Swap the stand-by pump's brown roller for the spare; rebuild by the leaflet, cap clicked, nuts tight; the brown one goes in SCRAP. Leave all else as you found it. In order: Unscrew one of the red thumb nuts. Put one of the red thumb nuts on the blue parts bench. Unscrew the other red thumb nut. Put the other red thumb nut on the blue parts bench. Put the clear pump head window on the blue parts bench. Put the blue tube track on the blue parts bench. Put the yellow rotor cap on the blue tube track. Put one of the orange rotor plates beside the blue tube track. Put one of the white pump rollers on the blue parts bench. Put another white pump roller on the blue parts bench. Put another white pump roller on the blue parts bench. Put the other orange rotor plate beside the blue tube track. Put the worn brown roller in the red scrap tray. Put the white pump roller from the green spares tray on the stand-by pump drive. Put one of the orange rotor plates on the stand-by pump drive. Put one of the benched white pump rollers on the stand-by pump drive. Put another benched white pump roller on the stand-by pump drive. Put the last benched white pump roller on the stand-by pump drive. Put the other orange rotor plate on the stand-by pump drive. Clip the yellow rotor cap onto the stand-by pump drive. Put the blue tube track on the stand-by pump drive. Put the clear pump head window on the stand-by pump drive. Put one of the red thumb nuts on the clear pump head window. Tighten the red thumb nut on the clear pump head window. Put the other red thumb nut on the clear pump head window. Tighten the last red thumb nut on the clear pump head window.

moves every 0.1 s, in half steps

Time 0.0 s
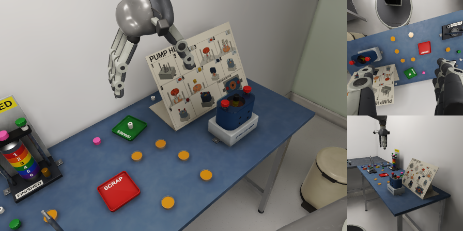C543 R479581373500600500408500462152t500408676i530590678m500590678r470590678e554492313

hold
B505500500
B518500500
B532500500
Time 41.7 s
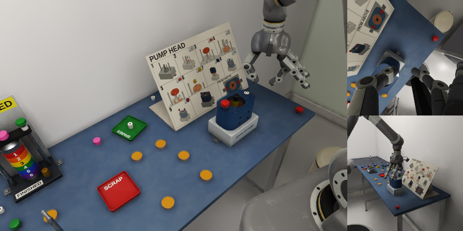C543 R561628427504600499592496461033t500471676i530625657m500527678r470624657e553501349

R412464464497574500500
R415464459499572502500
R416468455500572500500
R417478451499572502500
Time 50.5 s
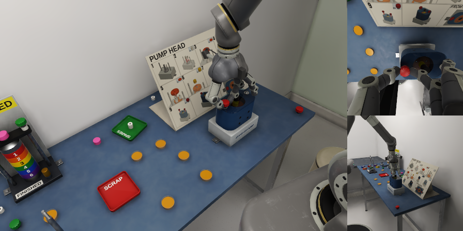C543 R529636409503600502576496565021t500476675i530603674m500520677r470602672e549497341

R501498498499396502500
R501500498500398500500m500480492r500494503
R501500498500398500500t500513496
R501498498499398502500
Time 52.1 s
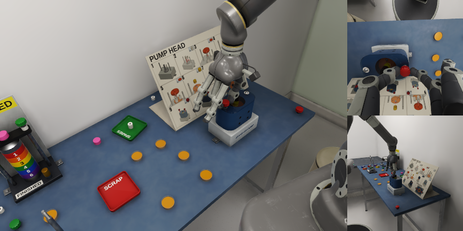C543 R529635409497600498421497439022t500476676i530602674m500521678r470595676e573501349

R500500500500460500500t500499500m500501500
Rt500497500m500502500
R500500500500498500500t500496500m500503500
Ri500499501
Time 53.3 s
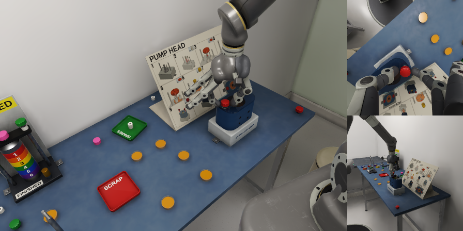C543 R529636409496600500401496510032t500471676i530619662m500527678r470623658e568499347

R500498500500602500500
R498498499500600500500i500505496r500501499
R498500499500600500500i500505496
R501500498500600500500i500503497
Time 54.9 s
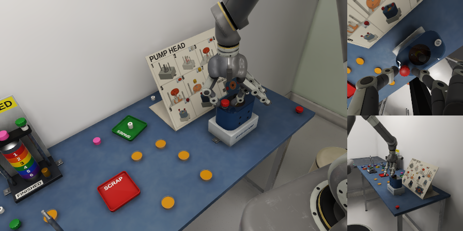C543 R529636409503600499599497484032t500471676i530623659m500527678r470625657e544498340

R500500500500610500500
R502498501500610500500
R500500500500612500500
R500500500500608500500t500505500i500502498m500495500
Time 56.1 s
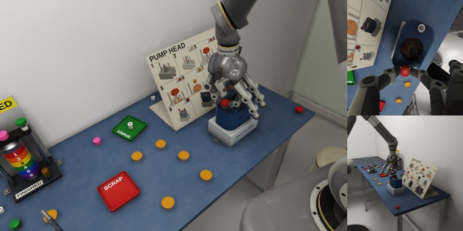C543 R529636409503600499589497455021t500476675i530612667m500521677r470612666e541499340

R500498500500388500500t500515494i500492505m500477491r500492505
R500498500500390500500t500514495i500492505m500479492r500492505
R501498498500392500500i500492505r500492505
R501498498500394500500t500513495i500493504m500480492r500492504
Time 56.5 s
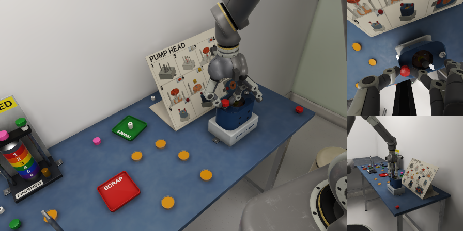C543 R529635409503600502593496537021t500476675i530603673m500521677r470602672e546497340

R501500498500394500500m500480493r500491504
R500500500500394500500t500513496
R501498498499396502500i500498501m500481493r500496502
R501498498497398500500t500512496i500498501
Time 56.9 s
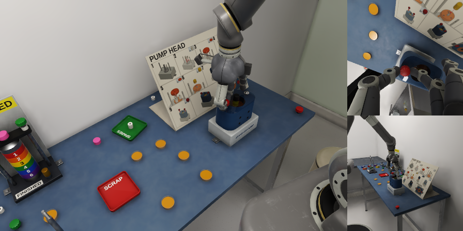C543 R529635409501600503537497593021t500476675i530599675m500521677r470595676e552497341

R500500500500398500500t500511496m500483493
R500500500500398500500t500510497m500484495e532502507
R501500498500400500500t500509497i500499500m500485495
R500500500500400500500m500486495
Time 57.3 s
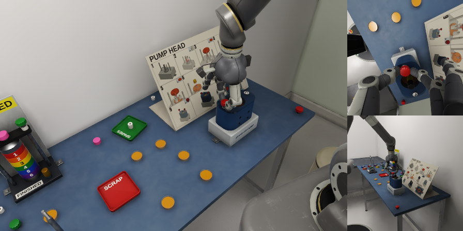C543 R529635409499600504470496595022t500476675i530598675m500521678r470594676e558497342

R500500500500400500500t500508497i500498500
R500500500497400500500i500497501m500487495
R500500500497398500500m500487496
R501500498500398500500m500487495
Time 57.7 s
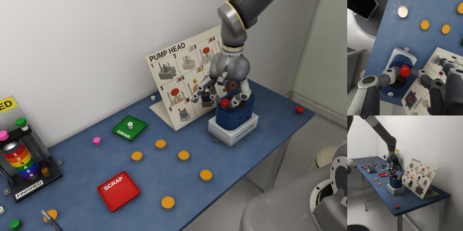C543 R529635409497600501411497546022t500476675i530595676m500521678r470594676e564498345

R501500498500400500500t500510497m500485495
R501500498500400500500
R500500500500396500500m500484494
R500500500500396500500t500509497m500486495
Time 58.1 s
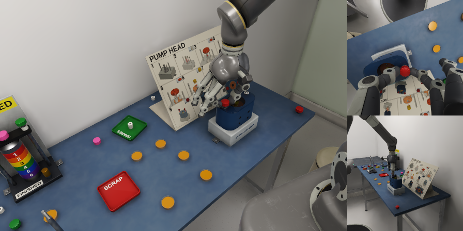C543 R529635409497600499405497470022t500476675i530595676m500521678r470594676e570500347

R501500498500416500500t500504499m500494498
R501500498500446500500t500499500m500501500e522508511
R501500498500486500500t500498500m500502500
R500500500500524500500t500497500m500503500
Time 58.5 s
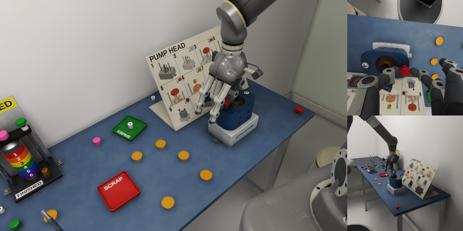C543 R529635409497600498423496436026t500474676i530595676m500524678r470594676e574501350

R500500500500560500500t500497500m500502500
R500500500500590500500
R500500500500602500500i500514493m500502500r500513493
R500498500500602500500t500499500i500517491r500520489
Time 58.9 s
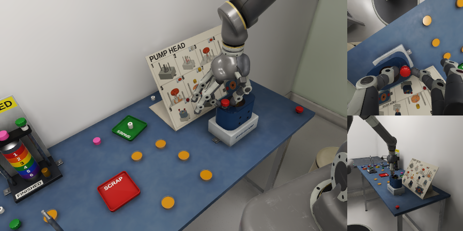C543 R529635409496600500400496498031t500472676i530602673m500526678r470601673e569499347

R500498500500602500500i500517490r500520488
R500500500500602500500t500499500i500516489r500517488
R500500500500602500500i500513490r500511491
R500500500500600500500i500509492r500508494
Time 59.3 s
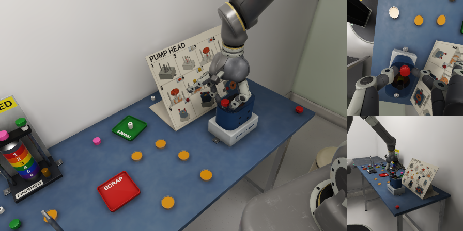C543 R529635409497600502428496570032t500471676i530621660m500527678r470621659e563497344

R500500497500600500500
R500500497500600500500i500505496
R500498500500600500500i500505496
R499498502500600500500
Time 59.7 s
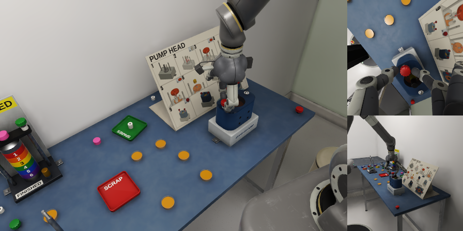C543 R529635409500600503498497600032t500471676i530623659m500527678r470625657e557497342

R499500502500602500500i500503497
R500500500500602500500
R498500499500602500500
R498500499498604499500
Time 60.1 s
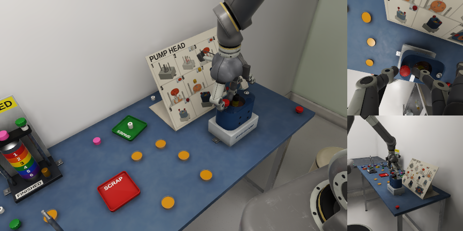C543 R529635409502600502570497572032t500471676i530624657m500527678r470624657e551497340

R500500500498604499500
R499500502501606498500e480504500
R500500500501606498500
R501500498500608500500
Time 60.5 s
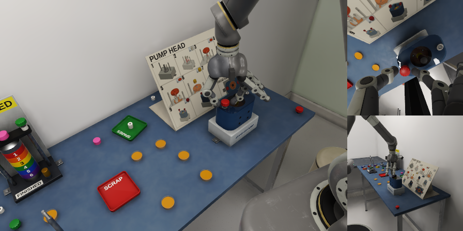C543 R529635409503600500600497497032t500471676i530624657m500527678r470624657e546498340

R500502500500610500500
R499500502500610500500
R500500503500612500500
R502500501501614498500
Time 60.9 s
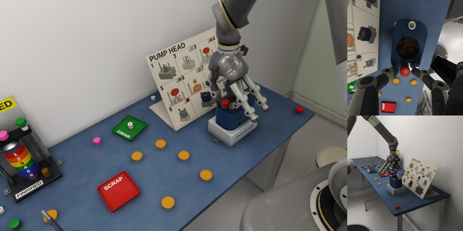C543 R529635409502600497562497422032t500471676i530624657m500527678r470624657e540499339

R501500498501598498500t500505500m500496500
R500500500500568500500
R500500500500536500500m500496500
R502500501500514500500t500508497i500498502m500488496r500499501
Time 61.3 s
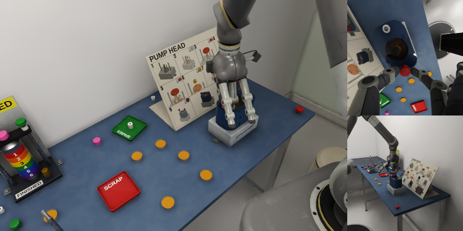C543 R529635409501600497522497403025t500475676i530624657m500523678r470624657e536500338

R501500498t500516493i500493506m500475489r500495504
Rt500521491i500493506m500468485r500491507
Rt500519492i500492506m500472487r500492506
R500498500500488500500t500520492i500492506m500471487r500492506
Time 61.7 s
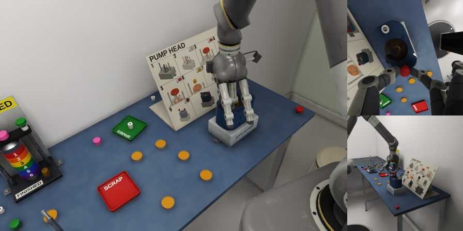C543 R529636409501600497523497403021t500476675i530616664m500521677r470616664e536500338

R500498500500472500500i500492506r500492505
R500498500500444500500t500519493i500492505m500472488r500492505
R501498498500410500500i500492505r500492505
R501498498500392500500i500492505r500492505
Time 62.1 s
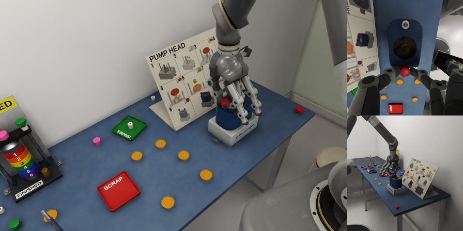C543 R529635409502600498569497428021t500476675i530606670m500521677r470606670e538499339

R501498498500388500500i500492505m500473488r500492505
R501498498500388500500t500518493i500493504m500474489r500492504
R501498498500390500500t500517494i500496502m500475490e532494504
R501498498500390500500i500498501m500476490r500496502
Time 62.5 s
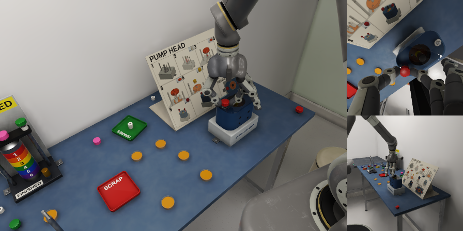C543 R529635409504600500600496505021t500476675i530599675m500521677r470597675e544498340

R501498498500392500500i500498501r500497501
R501498498500394500500t500516494m500477490
R501498498500394500500m500478491
R501498498500396500500t500514495i500499500
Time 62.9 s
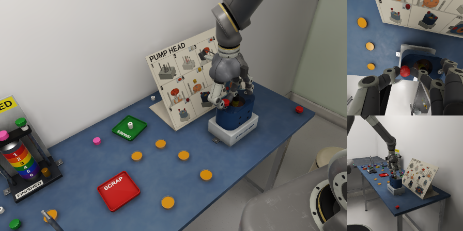C543 R529635409503600503571496570021t500476675i530598675m500521677r470595676e550497340

R501498498500398500500m500479492
R501498498497398500500i500499500
R501498498497398500500i500498501
R501498498500400500500t500513495m500479492
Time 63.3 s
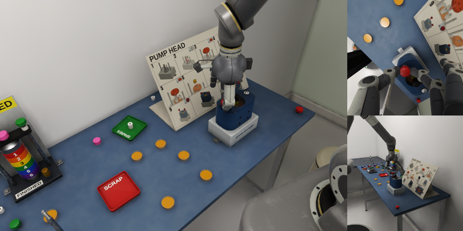C543 R529635409500600503491497600021t500476675i530596676m500521677r470595676e555497342

R501498498500400500500m500480492
R503498500500398500500
R503498500499398502500
R501498498499400502500
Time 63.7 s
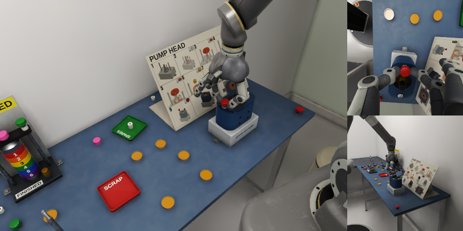C543 R529635409497600502423496564021t500476675i530595677m500521677r470595676e561497343

R501500498500400500500e534508515
R500498500500400500500
R502498501500400500500
R500500500500398500500
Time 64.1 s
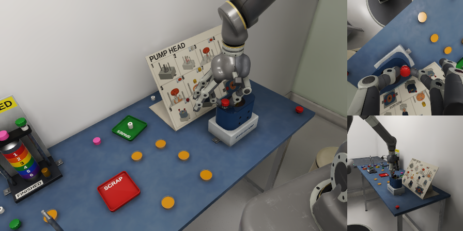C543 R529635409496600500400496492021t500476675i530595677m500521677r470595676e568499346

R500498500500396500500
R500498500500402500500t500508497m500487495
R500500500500428500500t500502499m500497499
R500498500500460500500t500499500m500501500
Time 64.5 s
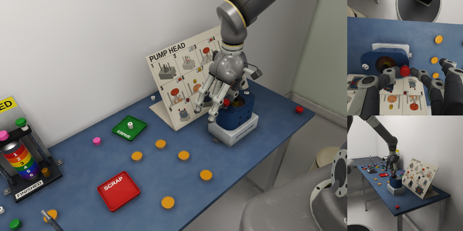C543 R529635409497600498425496434023t500475675i530595677m500522678r470595676e573501349

R501498498500500500500t500498500m500502500
R501500498500538500500t500497500m500502500
R500500500501574498500
R500500500500598497500m500501500
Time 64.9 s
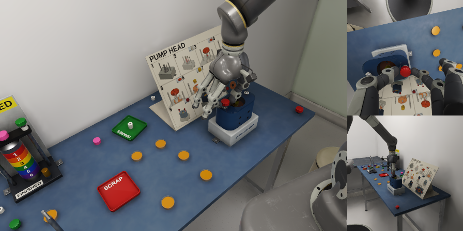C543 R529635409497600499406497467029t500473675i530595677m500525678r470595676e571500348

R498500499500604500500i500504498m500501500r500504498
R501500498500602500500i500507497m500501500r500507497
R501498498500602500500t500499500i500517491m500502500r500515492
R500500500500602500500i500516490r500517490
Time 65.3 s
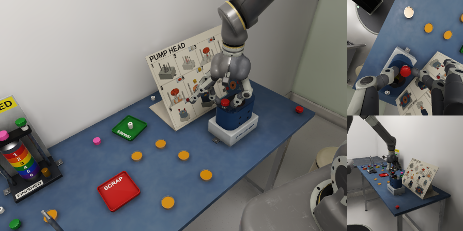C543 R529635409497600501410497544031t500472675i530608670m500526678r470605671e565498345

R500500500500600500500i500512492r500516489
R500500500500600500500i500506495r500513490
R498500499500602500500i500507495r500510493
R498500499500602500500i500507495
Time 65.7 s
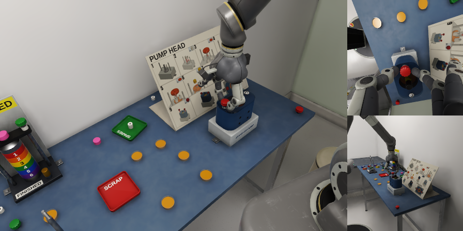C543 R529635409499600503468497595032t500472675i530614666m500527678r470622659e559497342

R500498500500600500500r500504497
R500498500501600498500i500505496
R500500500501600498500i500507494
R498500499500602500500i500506494
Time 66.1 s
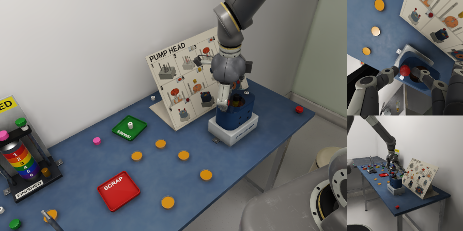C543 R529635409501600503534496594032t500472675i530620661m500527678r470624657e553497341

R500500500500604500500e481502498
R500500500500604500500i500503497
R499500502500606500500i500503497
R499500502500606500500i500503497
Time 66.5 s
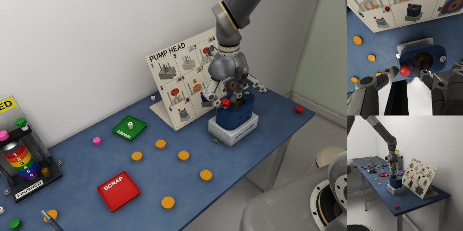C543 R529635409503600501595497530032t500472675i530620661m500527678r470624657e548497340

R500500500501606498500i500503497
R500500500501608498500i500503497
R500500500500610500500i500503497
R500500500500612500500
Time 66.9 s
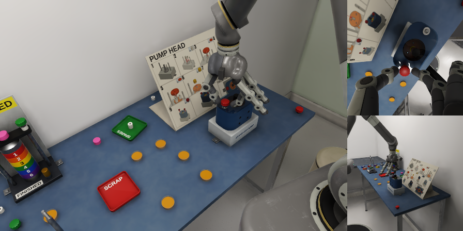C543 R529635409503600498591496458032t500471675i530618663m500527678r470624657e542498339

R502500501500614500500i500503497
R500500500500610500500t500502500i500507494m500497500e481506498
R500500500500586500500t500504500m500496500
R500500500500554500500m500496500
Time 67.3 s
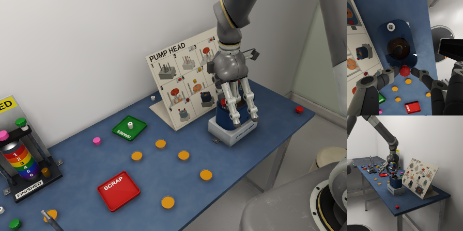C543 R529635409501600497534497406028t500473675i530621660m500525678r470624657e537499339

R500500500500510500500t500501500m500497499
R500500500500472500500t500511496i500499501m500481493r500497502
R501500498500432500500t500523491i500495504m500465484r500494505
R500498500500398500500t500528487i500491507m500459478r500493506
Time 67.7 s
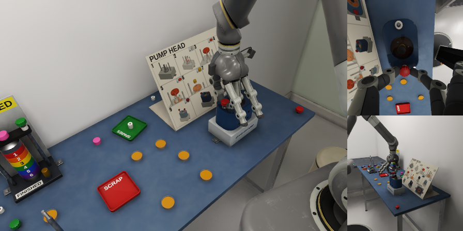C543 R529635409502600497558496419021t500475675i530620661m500520677r470620660e538499339

R500498500500386500500t500526488i500492506m500463480r500492506
R500498500500388500500t500525490i500492506m500465483r500492506
R500498500500390500500t500523491i500492505m500467484r500492506
R500498500500390500500t500522492i500492505m500468485r500492505
